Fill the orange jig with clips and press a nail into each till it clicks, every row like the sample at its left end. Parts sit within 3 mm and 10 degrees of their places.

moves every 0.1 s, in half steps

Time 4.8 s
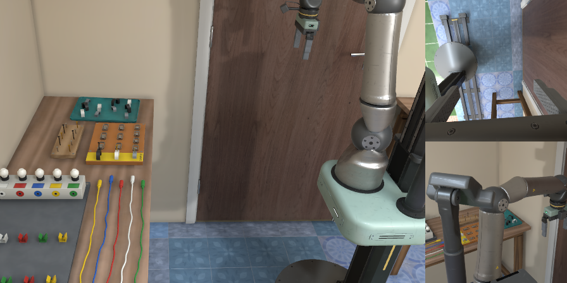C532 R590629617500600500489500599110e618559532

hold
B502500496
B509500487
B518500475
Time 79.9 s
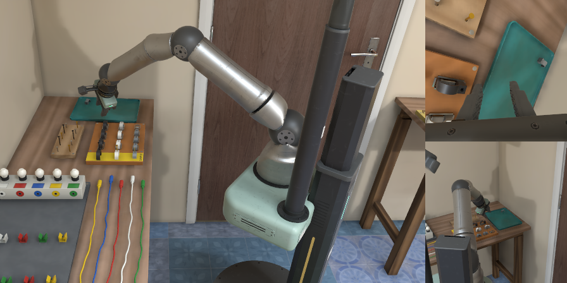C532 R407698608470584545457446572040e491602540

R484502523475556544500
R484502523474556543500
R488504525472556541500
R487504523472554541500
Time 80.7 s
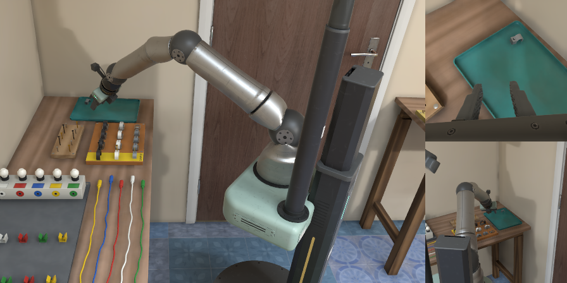C532 R401699618454579541556490582040e490607547

R486502524465552541500
R487502523463550540500
R486502524461550539500
R486502524460550538500
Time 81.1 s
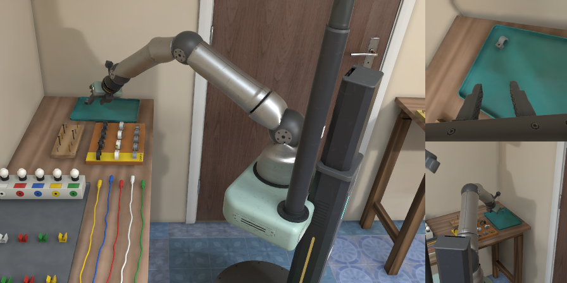C532 R398700624446575539580531551040e491610553

R485502522460548538500
R486502524459548540500
R486502524457548539500
R486502524455546537500
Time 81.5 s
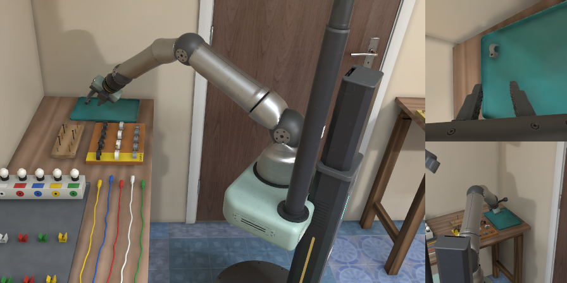C532 R395700629439570538576564504040e492613560

R484502523455544537500
R486504524453544538500
R484502523451544537500
R486502524451542537500
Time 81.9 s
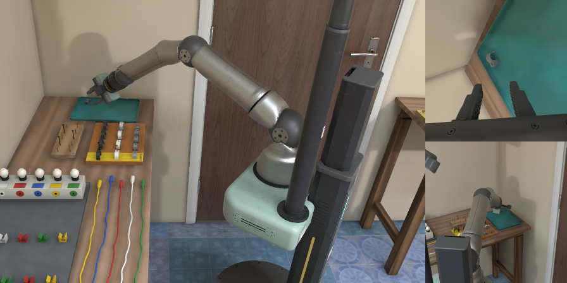C532 R391701634433565535549575455040e495618568

R484502523449540536500
R488502525449540536500
R483502522448540535500
R485504526446538533500
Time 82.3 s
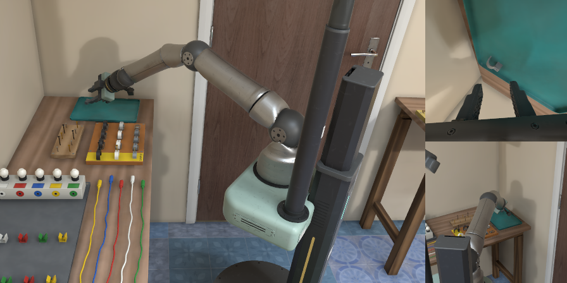C532 R388701640426559533509557418040e497624574

R483504522446536533500
R488508525445536535500
R487510523446534533500
R489514519456528526500
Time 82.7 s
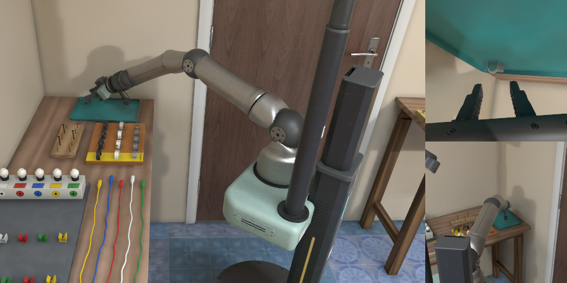C532 R385703645420553530474516405040e498633579

R489516512470518519500
R496512507484510509500
hold
R498498499
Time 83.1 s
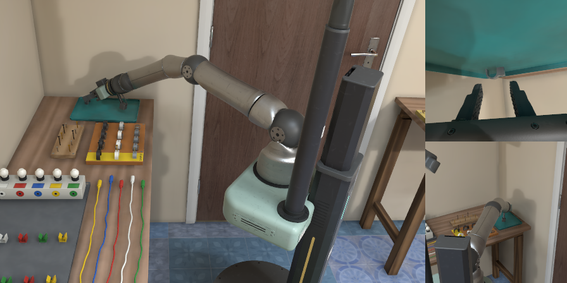C532 R384705646419550530465499406040e497638580

hold
R500502500
R496510499
R492520502502500501500
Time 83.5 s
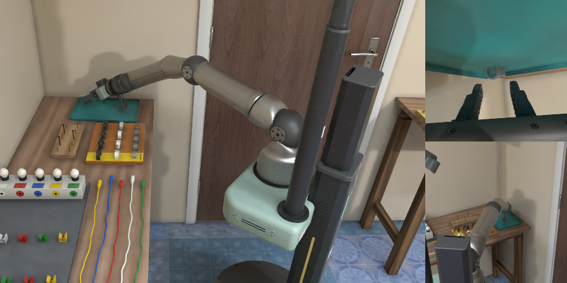C532 R384706647419550530465500406040e497639580

R492524502
R495520504
R496512502
hold
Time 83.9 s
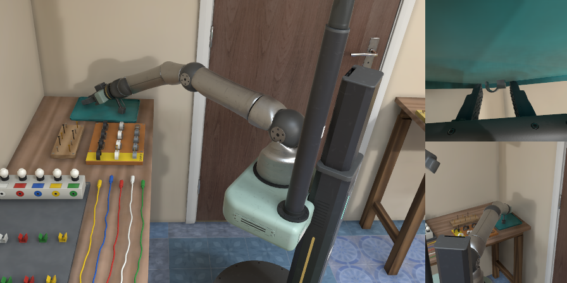C532 R382711647419550530465500406040e496644579

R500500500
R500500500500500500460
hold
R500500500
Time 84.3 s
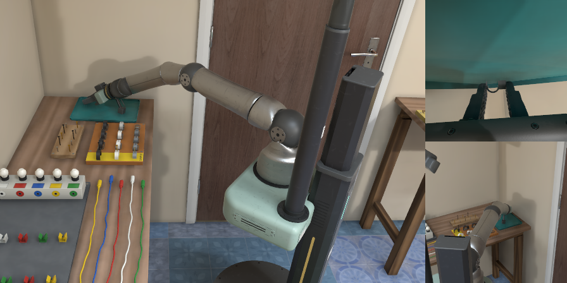C532 R382711647419550530465500406027e496645579

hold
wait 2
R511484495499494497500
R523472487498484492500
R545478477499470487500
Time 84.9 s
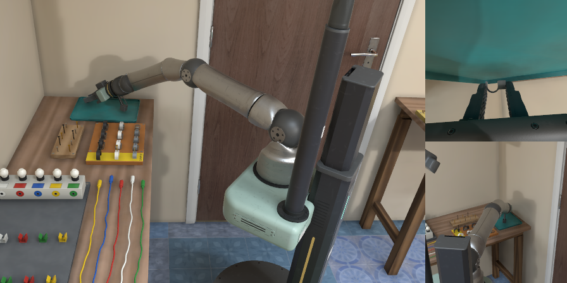C532 R385707646419552526470501405027e497639580

R561496467500458483500
R571500463497452483500e525456510
R573502460497450486500
R571502459497448491500
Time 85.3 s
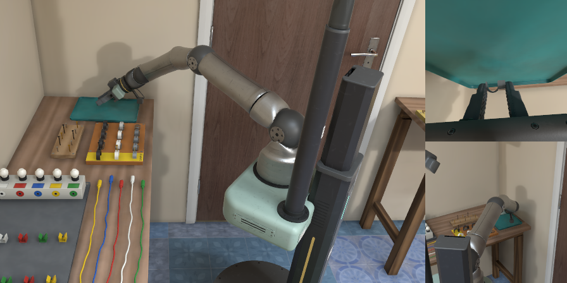C532 R399707638421561498504502400027e503629583

R572502462495446497500
R570502461494446501500
R570504461494448506500
R570502461492450512500
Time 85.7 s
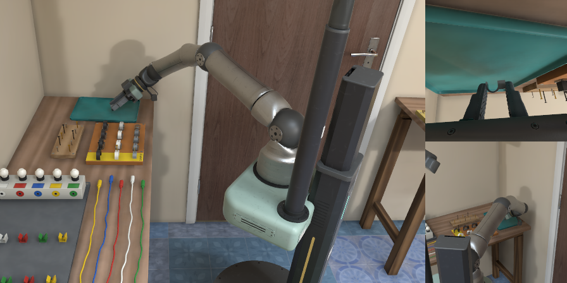C532 R415707629428560466542499409027e509629589

R569502462492452516500
R557506469492460516500
R543514476494470513500
R523518487496482507500
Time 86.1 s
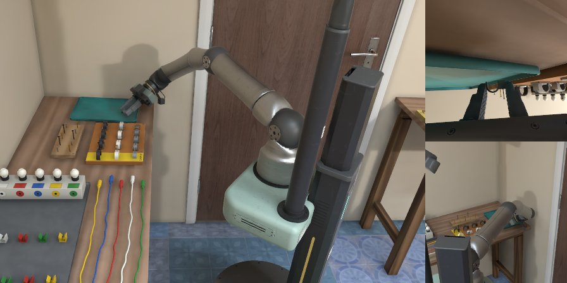C532 R427709623436551443567500426027e514635595

R508516496
R501510498
R498504499
hold
hold
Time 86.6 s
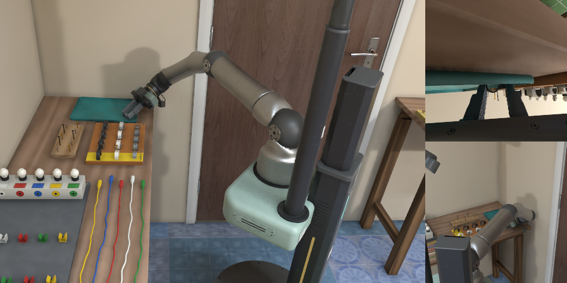C532 R428711622437549440569500428027e514638595

R500502500500500500513
hold
hold
hold
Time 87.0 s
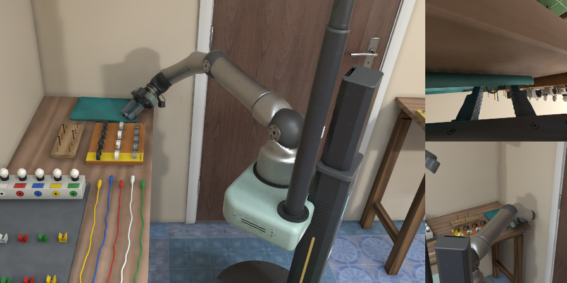C532 R428711622437549440569500428040e514638595

R499496502502500501500
R499480502507498500500
R500466500516494501487
R501472498534482504500
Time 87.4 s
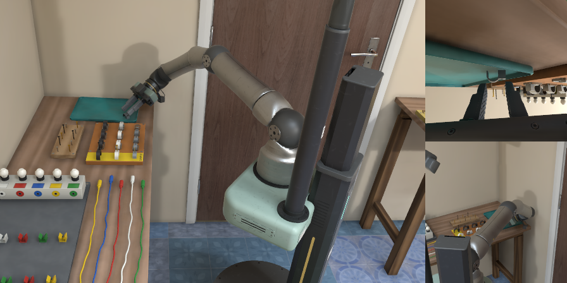C532 R428706622439554443572508431027e514633594

R503486499549470506500
R503492499554464505500
R503494502554462503500
R502496501553458500500
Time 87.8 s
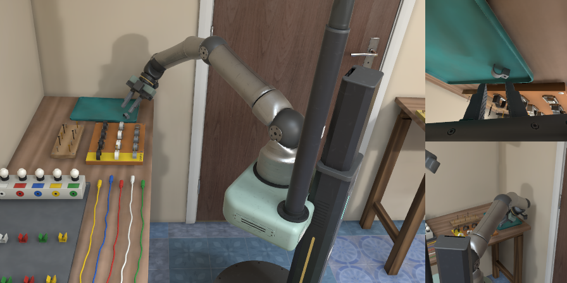C532 R429704622451574454586533462027e511623588

R502496501552456499500
R501496498550454498500
R503498499547452495500
R502498501543448493500
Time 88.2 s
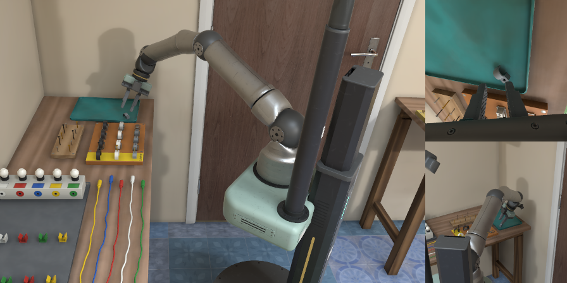C532 R429704622467589469593537509027e506616580

R502500501541448489500
R503500499538446487500
R503500499536446486500
R502504501534446482500
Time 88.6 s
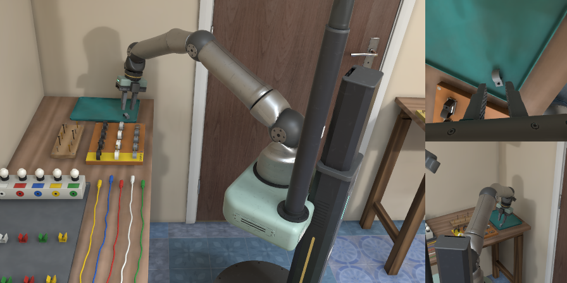C532 R430704622486598487581519555027e501614573

R500506500530448481500
R502512501521456483500
R502514501513470487500
R500510500507486493500
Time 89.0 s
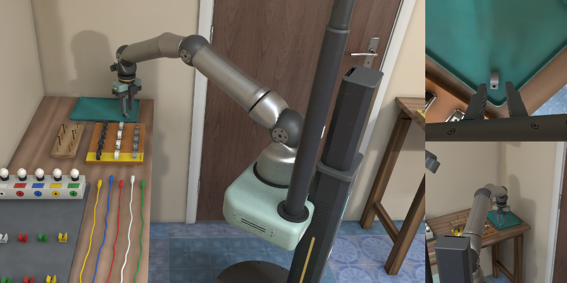C532 R430706622499600499563501578027e495617568

R500504500502496497500
hold
hold
R499504497500506500500
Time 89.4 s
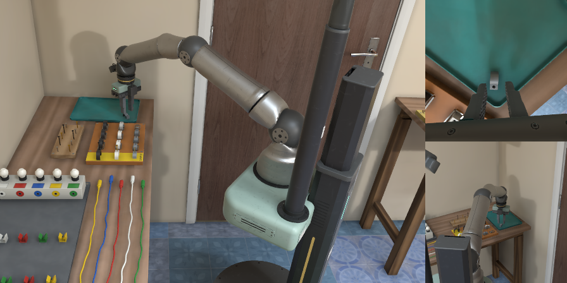C532 R430706622500600500563500578027e495617567

R499508497500512500500
R499510497500514500500
R499512497500514500500
R498518496500512500500
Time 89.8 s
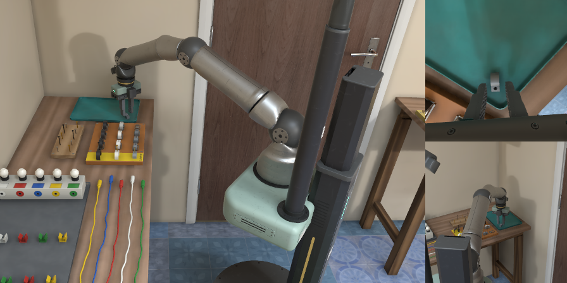C532 R430709622500600500570500571027e494618567

R499520497500510500500
R500514500
hold
hold
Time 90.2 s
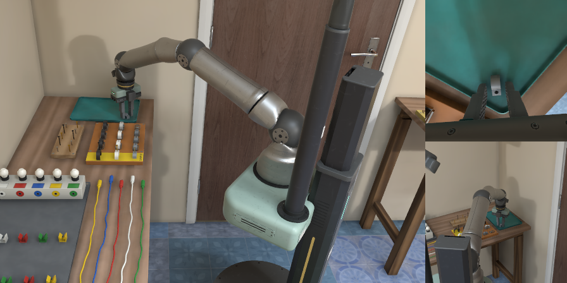C532 R430712621500600500573500569027e493620567

R500500500500500500480
hold
hold
hold
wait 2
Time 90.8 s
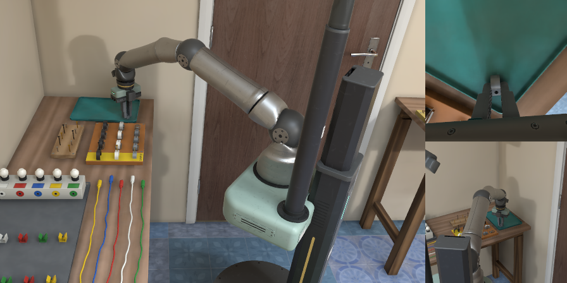C532 R430712621500600500573500569013e493620567

R503484495500486500500
R507470490500468500500e509468487
R510474485500450500500
R513488480500436500500
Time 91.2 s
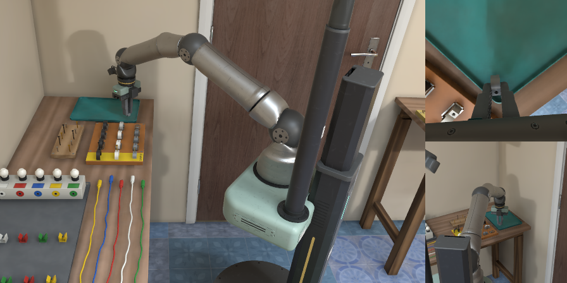C532 R431707619500600500550500587013e495614565

R515492478500430500500
R515492478500428500500
R515494478500428500500
R515494478500428500500
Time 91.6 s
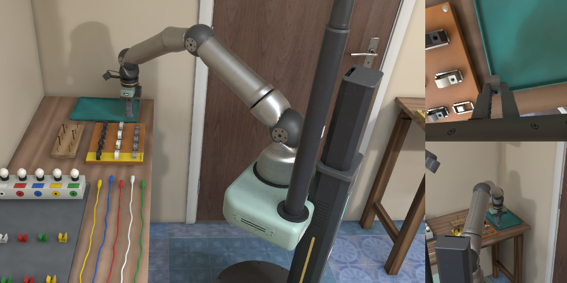C532 R435705614500600500497500600013e499607565

R515494478500428500500
R513496477500426500500
R515494478500426500500
R515494478500428500500
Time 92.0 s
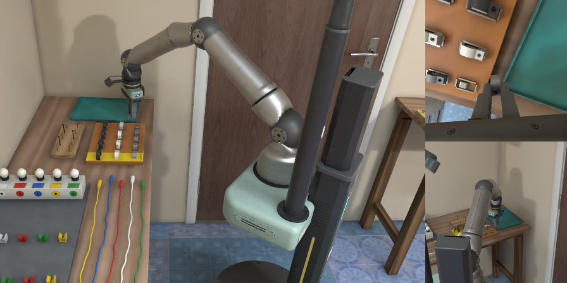C532 R438704609500600500444499583013e504602566

R515494478500428500500
R515494478500428500500
R515496478500428500500
R515498478500428500500
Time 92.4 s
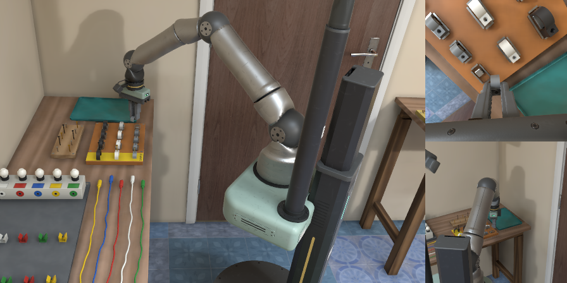C532 R441703604499600500408499540013e509597568

R515500478500430500500
R513502480500432500500
R511508483500444500500
R508514488500460500500
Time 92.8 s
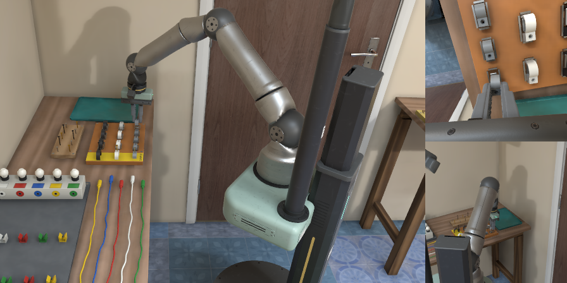C532 R444704600499600500400499495013e513595570

R503510495500480500500
hold
R500500500
R500500500500500500500
R500502500
R500508500501500498500
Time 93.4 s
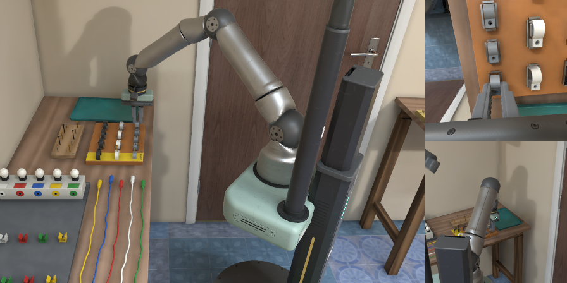C532 R444706600499600500401499489013e513595571

R500514500
R500516500
R500516500
R500510500
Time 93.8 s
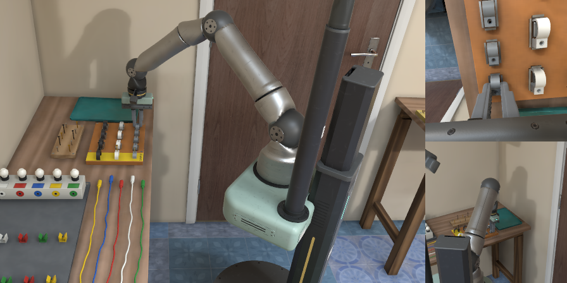C532 R444709600500600501401500489013e512597571

hold
hold
R500502500498500499510
hold
R500500500
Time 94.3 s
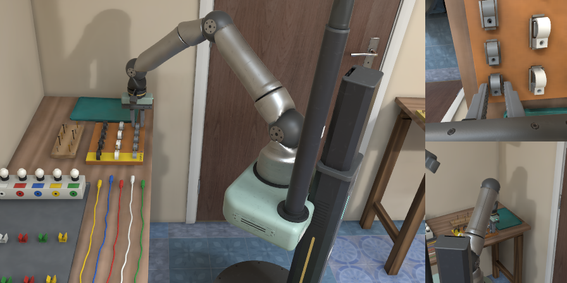C532 R444709600500600500401500489023e512598572

R500494500500500500497
R493474496500504500500
R483454486502514501500
R456458465501538503500
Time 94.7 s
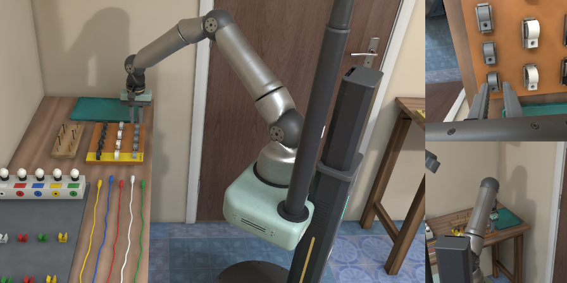C532 R442703599500600500400500494020e512595569

R431476446498560503500
R420492436498570503500
R417496434498574503500
R416496436498574503500
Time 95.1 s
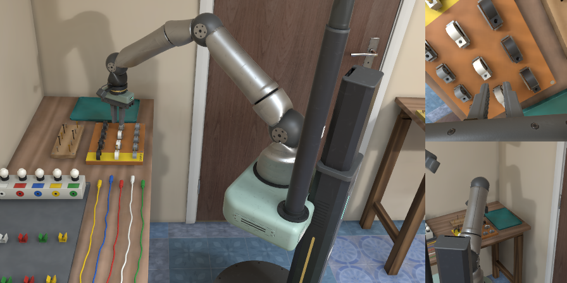C532 R426700586497600500410498543020e502598559

R416498436498574503500
R416496436497574505500
R417496434495574504500
R417498434495574504500
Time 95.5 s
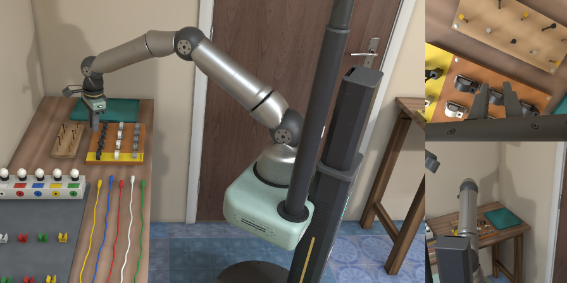C532 R407699571494600499448498585020e491606548

R421502439495570504500
R439512454496554502500
R460522470498536503500
R480516484498518503500
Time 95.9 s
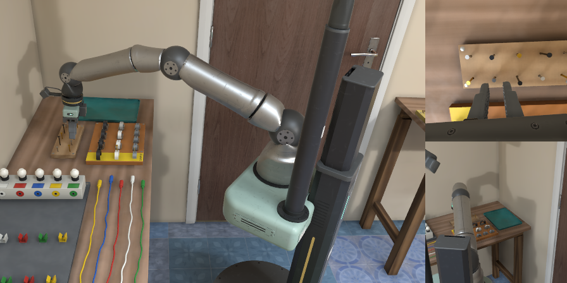C532 R393702560492600499487500599020e482618540

hold
hold
hold
R499510502
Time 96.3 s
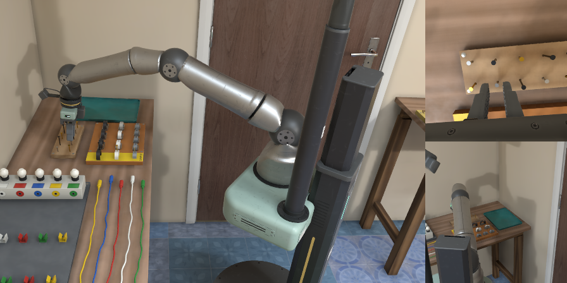C532 R392702560491600499489500599020e482619540

R499520502
R499524502
R502520501
hold
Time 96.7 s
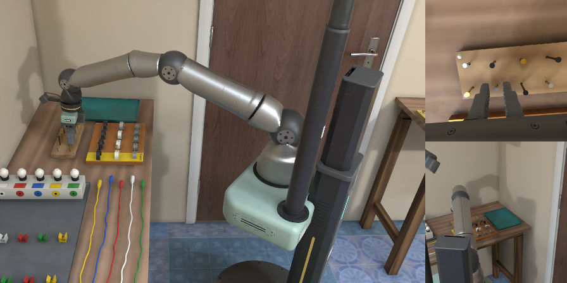C532 R392707560491600499489500599020e481621540

hold
R500500500
R500500500501500498480
hold
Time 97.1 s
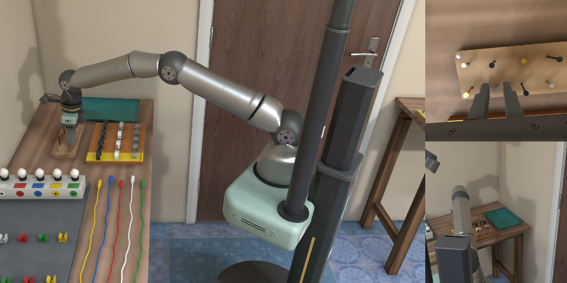C532 R392707560492600499489500599015e481621540

hold
hold
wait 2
R500478500
R507456500
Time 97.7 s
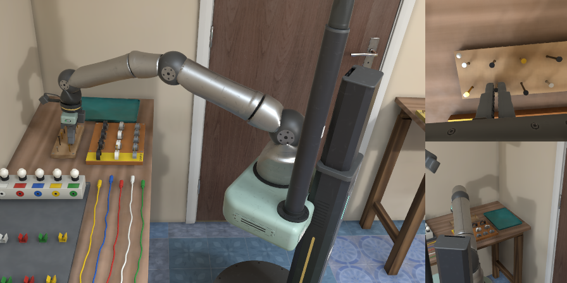C532 R392705560492600499489500599005e481621540

R538456501499500502500
R572472505
R588480509e553404497
R594488511498500499500
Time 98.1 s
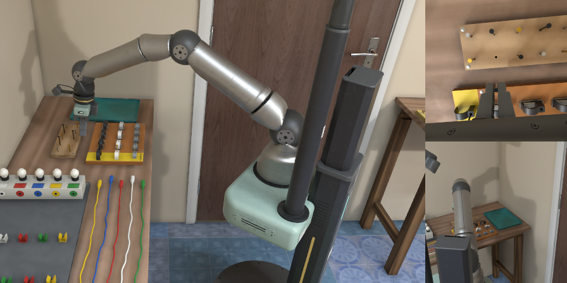C532 R405698561491600499489500599005e490602540

R595494509
R595494509498500499500
R596492507
R595492509498500499500
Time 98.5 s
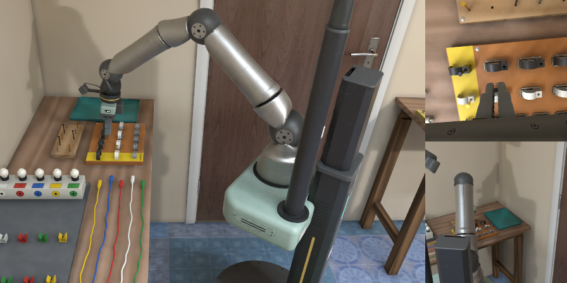C532 R427696563491600498489501599005e503587541

R593494510
R588498509496500499500
R568510507
R543520505
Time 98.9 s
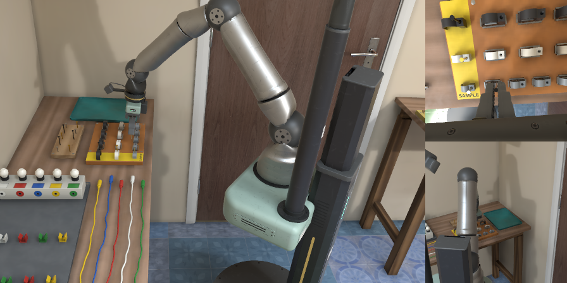C532 R445696565490599496489503599005e514578543

R519514501
R504504501
hold
hold
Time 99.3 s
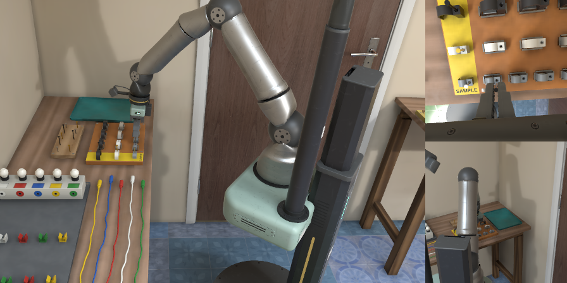C532 R448698565491599496489503599005e514578543

R500508500503500499500
R500516500506500499500
R498520499
R500520500
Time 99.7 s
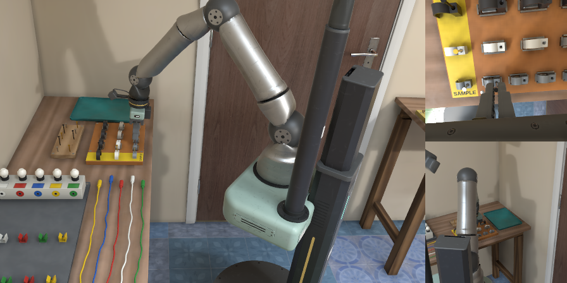C532 R447701565491600498489501599005e512579542

R503522499
R503524499
R503516499
hold
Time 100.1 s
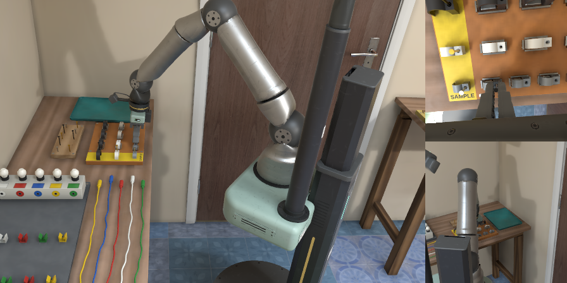C532 R448704565491600498489501599005e511580543

hold
R502506501499500497510
R500502500
R500500500
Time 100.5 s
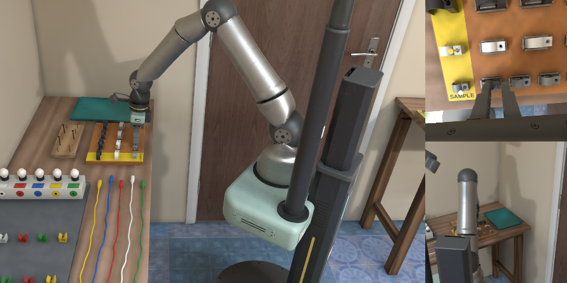C532 R448704565492600498489501599015e511581543

R500494500
R496474502
R485456504499500502505
R454462510501500503500
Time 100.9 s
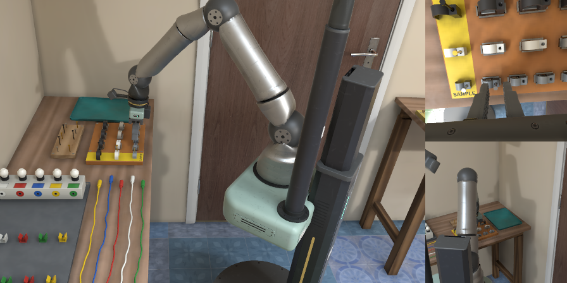C532 R446699566491600498489501599020e513579542

R422482519501500503500
R407498524499500504500
R406502525
R404504524501500506500
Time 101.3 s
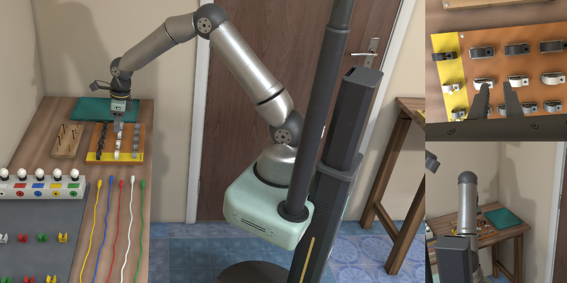C532 R428697570489599498489501599020e504588545

R402506523501500506500
R404504524501500506500
R404504524501500506500
R404506524501500506500
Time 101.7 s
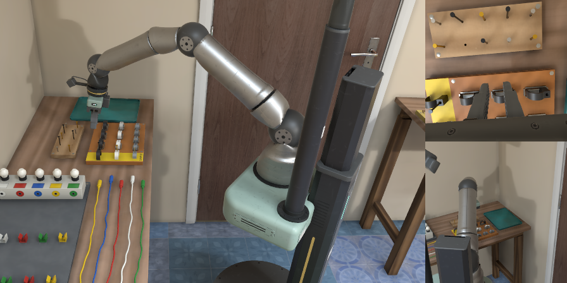C532 R406698576486599498489500599020e492603548

R409510523501500506500
R431518516499500504500
R456522511
R478514507501500503500
